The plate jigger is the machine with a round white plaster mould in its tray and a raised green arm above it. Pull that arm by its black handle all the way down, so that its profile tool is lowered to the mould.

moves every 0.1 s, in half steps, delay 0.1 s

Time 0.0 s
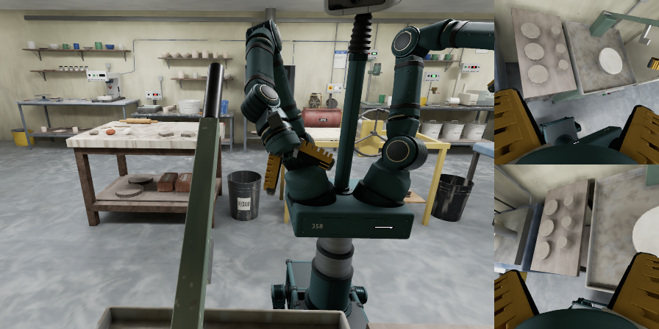C519 R527551376540567437409535478087e513480481 L648514400450566444414466537087e639479505

hold
R493488505500500502500
R481472512500502504500
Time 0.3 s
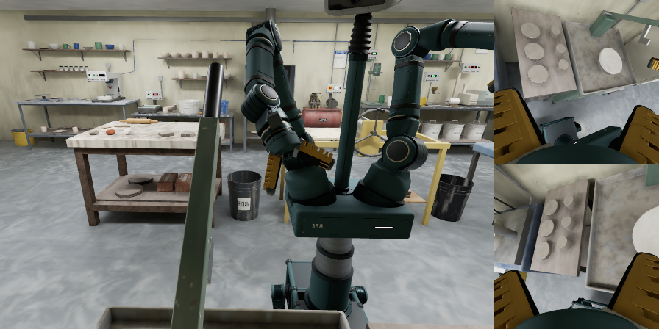C519 R527550376540567437409535478087e513480481 L648514400450566444414466537087e639479505

R468450522503502508500
R459432529503502512500
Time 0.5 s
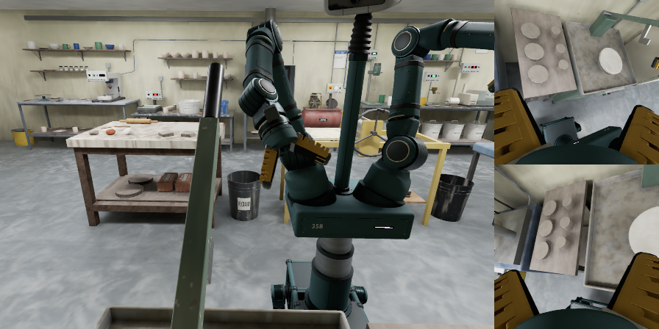C519 R524547377539568437408533479087e514479484 L648514400450566444414466537087e639479505

R453422530504502514500
R449420530504504516500
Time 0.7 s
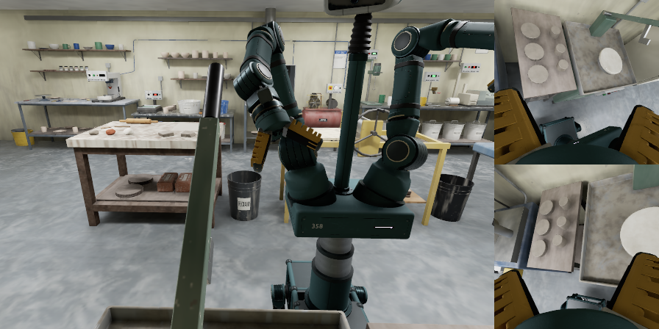C519 R519539381535570438406529480087e516479489 L648514400450566444414466537087e639479505

R447422528506504515500
R447422528506504515500
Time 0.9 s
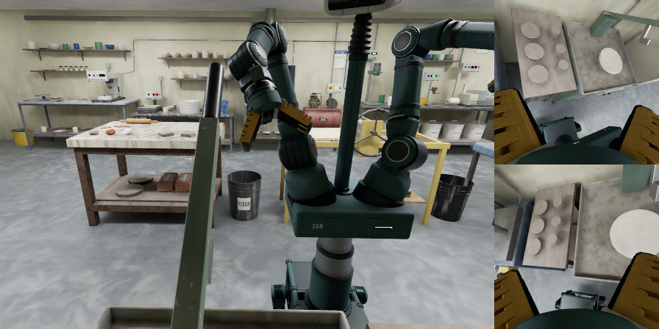C519 R514530384530573439405523482087e519479494 L648514400450566444414466537087e639479505

R449424526506502515500
R446422524506502517500
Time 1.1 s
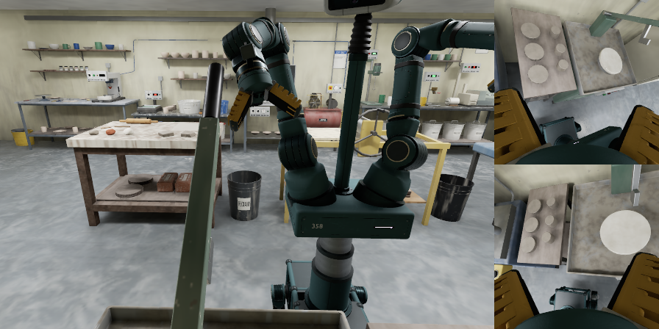C519 R508522387525576440403519483087e521479497 L648514400450566444414466537087e639479505

R444422521506504519500
R444422517507504521500
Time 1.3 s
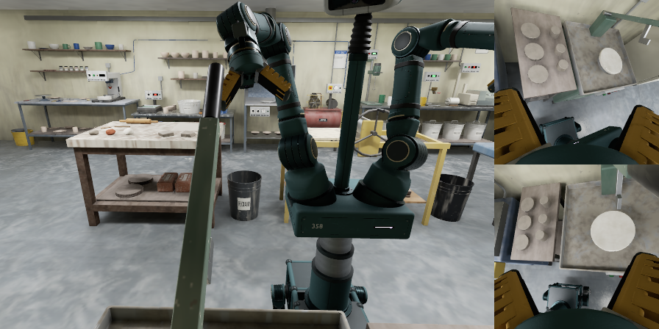C519 R502513390519579441402512485087e522479498 L648514400450566444414466537087e639479505

R442428507509504523500
R437436495511506527500
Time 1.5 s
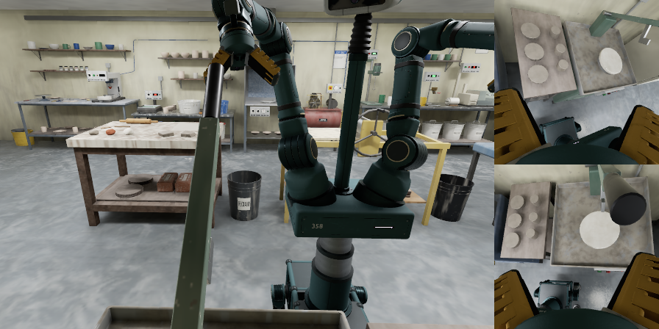C519 R496504392512582443401504486087e523479497 L648514400450566444414466537087e639479505

R447460478511504527500
R462486464509504523500
